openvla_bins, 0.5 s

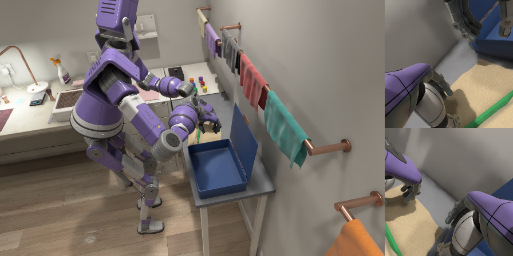R 84 10 1392, 3 76 65, 95 -22 23, 39, tips 15 20 124, 21 74 125, 4 74 125, -12 75 122. L 75 -35 1533, 6 76 65, -97 -10 21, 38, tips 15 -21 124, 21 -74 125, 4 -74 126, -12 -74 122. Base. Camera 1757, -6 -75 -65

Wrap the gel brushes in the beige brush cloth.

136 130 156 131 140 131 104 128 128 128 128 128 128 128 128 128 128 128 128 149 126 145 129 132 132 103 128 128 128 128 128 128 128 128 128 128 128 128 128 128 128
